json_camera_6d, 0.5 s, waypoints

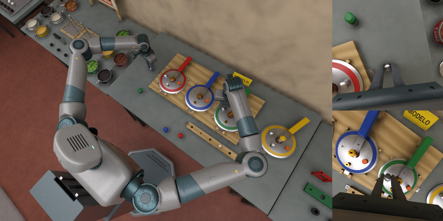R 328 -17 1076, 12 37 92, 96 18 -20, 25. L -103 -298 1322, 11 37 92, -66 -66 35, 25. Base. Camera 1961, -12 -37 -92
{"right": {"position": [0.328, -0.017, 1.076], "rotation": [0.241, -0.913, 0.330, 0.963, 0.183, -0.198], "gripper": 0.025}, "left": {"position": [-0.103, -0.298, 1.322], "rotation": [-0.741, 0.650, -0.168, -0.661, -0.664, 0.349], "gripper": 0.025}, "base": [0.000, 0.000, 0.000]}

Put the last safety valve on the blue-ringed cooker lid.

{"right": {"position": [0.330, -0.013, 1.087], "rotation": [0.240, -0.913, 0.329, 0.963, 0.182, -0.198], "gripper": 0.000}, "left": {"position": [-0.103, -0.298, 1.322], "rotation": [-0.741, 0.650, -0.168, -0.661, -0.664, 0.349], "gripper": 0.001}, "base": [0.000, 0.000, 0.000]}
